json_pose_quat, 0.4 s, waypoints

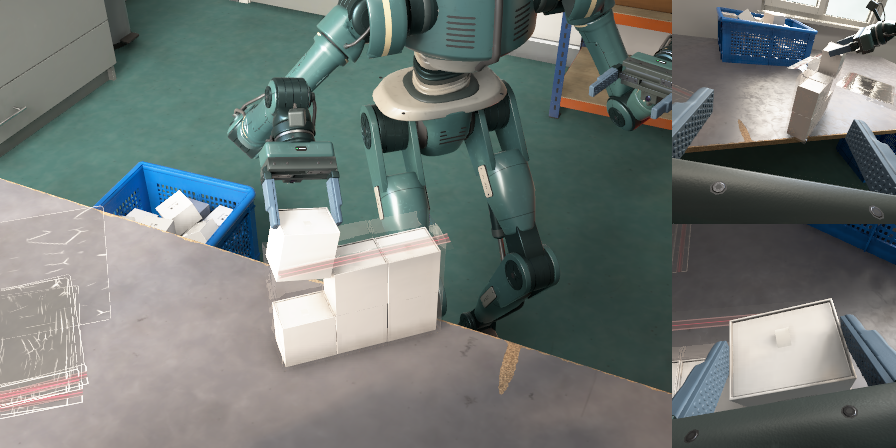R 502 -486 272, 82 -13 -55, -1 -98 21, 89. L 430 109 319, 43 -90 -7, -90 -42 -4, 110. Camera 1545 -754 1104, -75 23 -62, 31 95 -3
{"right": {"position": [0.502, -0.486, 0.272], "rotation": [0.096, 0.880, 0.044, 0.463], "gripper": 0.089}, "left": {"position": [0.430, 0.109, 0.319], "rotation": [0.352, 0.609, -0.405, 0.584], "gripper": 0.110}}

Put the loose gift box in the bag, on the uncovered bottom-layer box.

{"right": {"position": [0.502, -0.493, 0.266], "rotation": [0.063, 0.882, 0.026, 0.467], "gripper": 0.088}}
